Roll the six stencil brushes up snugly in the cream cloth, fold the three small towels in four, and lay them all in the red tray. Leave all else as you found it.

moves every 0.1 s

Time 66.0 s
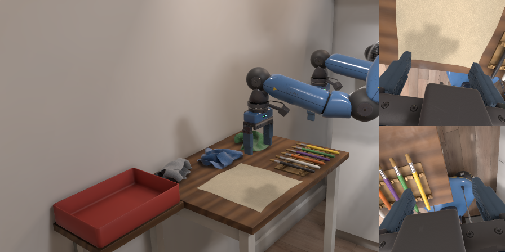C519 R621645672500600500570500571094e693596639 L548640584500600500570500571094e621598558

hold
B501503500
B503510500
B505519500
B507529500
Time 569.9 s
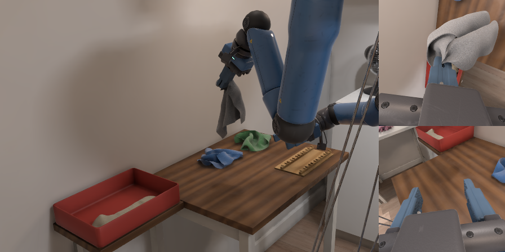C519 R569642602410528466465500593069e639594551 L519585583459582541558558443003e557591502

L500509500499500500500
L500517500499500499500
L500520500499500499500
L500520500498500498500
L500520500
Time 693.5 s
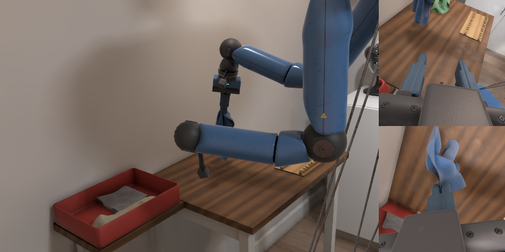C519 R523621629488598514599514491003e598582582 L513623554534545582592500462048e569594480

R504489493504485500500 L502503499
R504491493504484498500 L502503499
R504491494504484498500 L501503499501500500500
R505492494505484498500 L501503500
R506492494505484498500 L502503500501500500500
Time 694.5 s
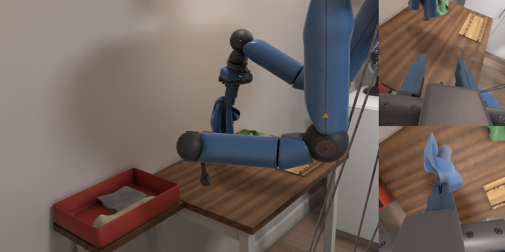C519 R528611622483596521584503554003e604586576 L515627553535541584592500462048e570594480

R505493494504484498500 L502503499501500499500
R505494494505484498500 L502503499
R505494494505484498500 L501502499501500500500
R504493493504484498500 L501502500501500500500
R504493493504484498500 L501503500
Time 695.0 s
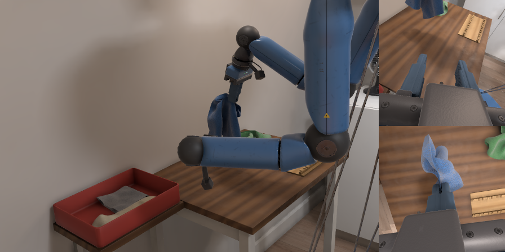C519 R530608619479595523566496575003e607588574 L515628553535539585592500462048e570594480

R504494494504483498500 L501503500501500500500
R505495495505483498500 L502503499
R505495495505484498500 L502502499501500499500
R505495494505484497500 L501502500
R504496495505484496500 L501502500501500500500
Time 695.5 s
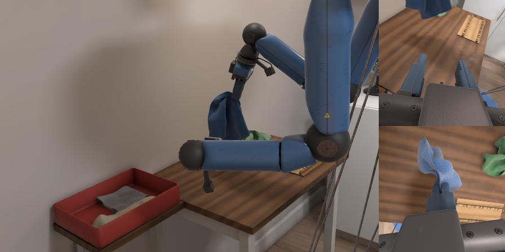C519 R533605615476594525536485592003e611589572 L516630553536537586592500462048e570594480

R504497495505484496500 L501503500501500500500
R504497495505484496500 L501503500
R504497495505485496500 L501502500501500500500
R504496495505485496500 L501502500
R504497495505484496500 L501502500501500499500
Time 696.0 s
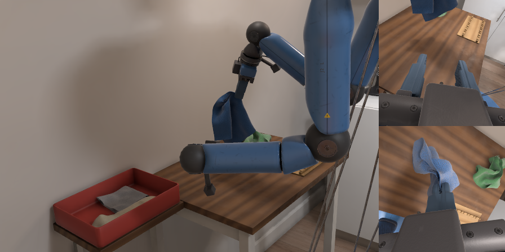C519 R535603613475593526509475596003e613590570 L517631553536536586592500461048e571594479

R504497495505484496500 L501502500
R504497496505484496500 L501502500501500500500
R504497496505484496500 L501502500501500500500
R504497495505484496500 L501503500
R504497495505484496500 L501503500501500500500
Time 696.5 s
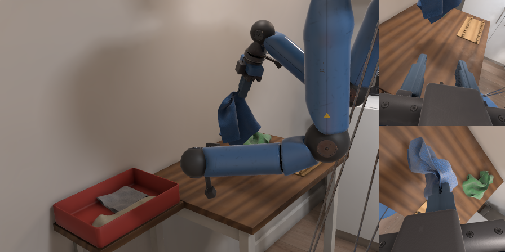C519 R537601610474592528475466590003e615591569 L517633553536534587592500461048e570594480

R504498495505484496500 L501502500
R504498495505484496500 L501502499501500499500
R504498496506484496500 L501502500501500499500
R504498496506484496500 L501502500
R504498496505485496500 L501502500501500500500
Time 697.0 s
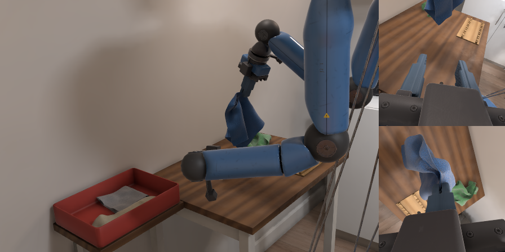C519 R540600608472592529446460574003e618592567 L518634553536532587592500462048e570594480

R504498496504486496500 L501502500
R502499497503491498500
hold
R500499500500499500500
R500499500
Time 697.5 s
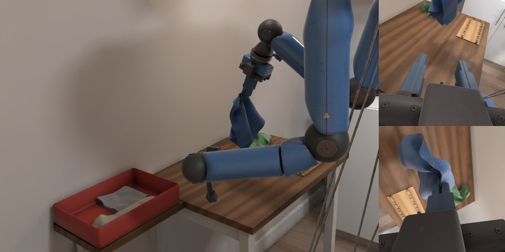C519 R541600606471591529435459564003e619592567 L518635553536531588592500462048e570594480

hold
hold
hold
hold
hold
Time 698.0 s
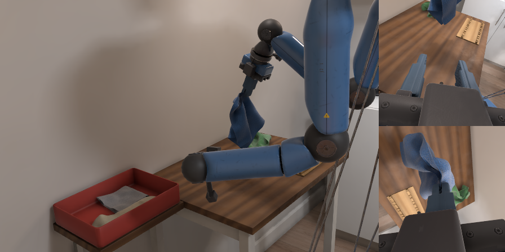C519 R540600606471591529435459564003e619592567 L518635553536531588592500462048e570594480

hold
hold
hold
hold
hold
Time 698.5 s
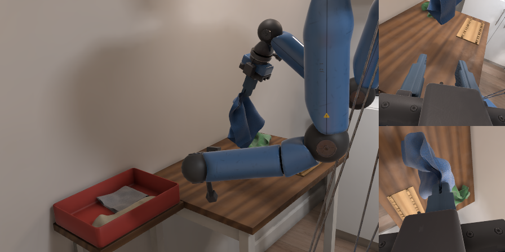C519 R540600606471591529435459564003e619592567 L518635553536531588592500462048e570594480

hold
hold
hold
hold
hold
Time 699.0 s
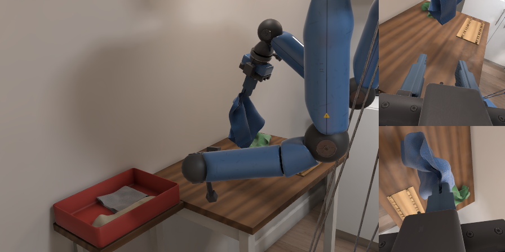C519 R540600606471591529435459564003e619592567 L518635553536531588592500462048e570594480

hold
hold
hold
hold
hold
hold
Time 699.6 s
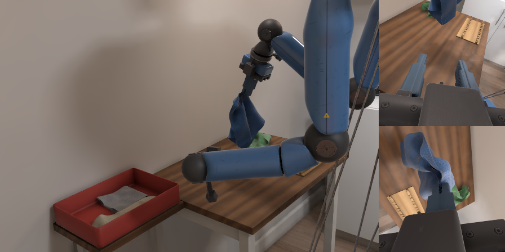C519 R540600606471591529435459564003e619592567 L518635553536531588592500462048e570594480

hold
L502500509502503499500
L503501519504507498500
L502502523504508497500
L502501522504507497500
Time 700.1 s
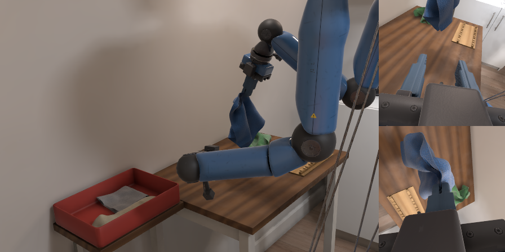C519 R541600606471591529435459564003e619592567 L519635561546525585588499453048e563594482

L502501522504507498500
L502501522504508498500
L503501522504508497500
L503501521504508498500
L502501521504507498500
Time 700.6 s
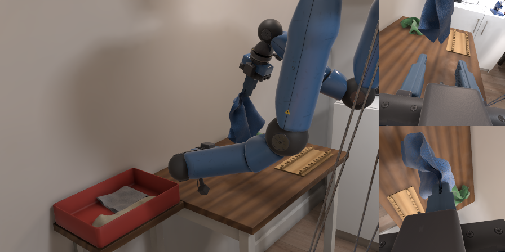C519 R541600606471591529435459564003e619592567 L520636573559516579580500440048e550593489

L502501520503507498500
L501501512502504499500
hold
L501500500500500500500
L501499499
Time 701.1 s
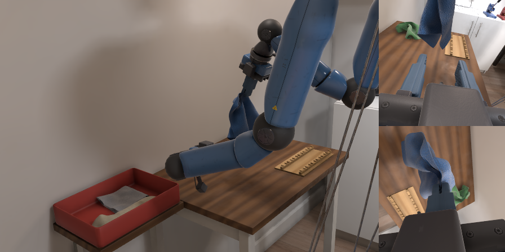C519 R540600607471591529435459564003e619592567 L521637577563513576577500436048e543591494

hold
hold
hold
hold
hold
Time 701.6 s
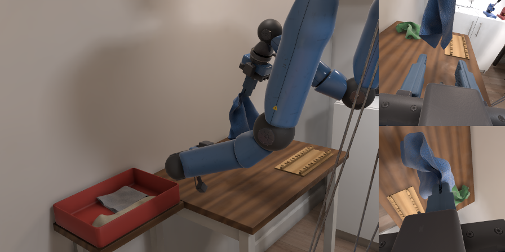C519 R540600607471591529435459564003e619592567 L521636577563513576577500436048e543591494

hold
hold
hold
hold
hold
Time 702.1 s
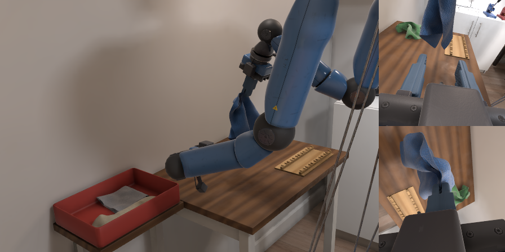C519 R540600606471591529435459564003e619592567 L521636577563513576577500436048e543591494

hold
hold
hold
hold
L501499502501501499493
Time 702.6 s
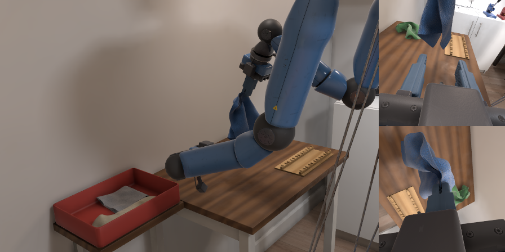C519 R540600606471591529435459564003e619592567 L521636577563513576577500436048e543591494

L506499509503503497500
L511499516505506495486
L513499519506508494500
L514498519506508495500
L514498516504505497500
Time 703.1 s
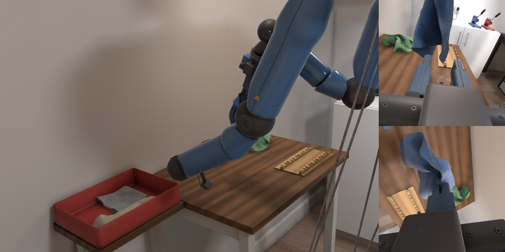C519 R540600607471591529435459564003e619592567 L527636585572501570570500428034e534586505

L513499513502502498500
L513500511
L513499511501499499500
L513499510
L510500510501500499500
